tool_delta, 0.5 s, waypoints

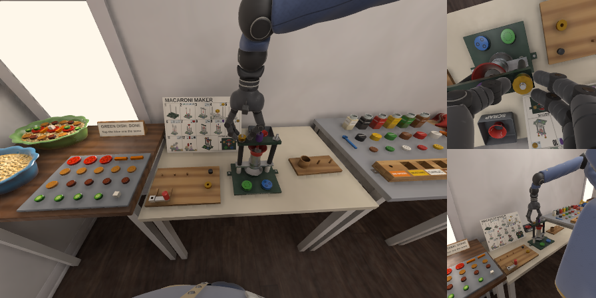R 75 345 467, -1 100 0, -97 -1 25, 31, tips 0 -27 177, 15 26 178, -15 26 179. Head 8 42. Camera 587, 0 67 74, 100 0 0

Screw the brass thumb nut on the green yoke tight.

R497501500500500389501t500499500i500501500m500500500
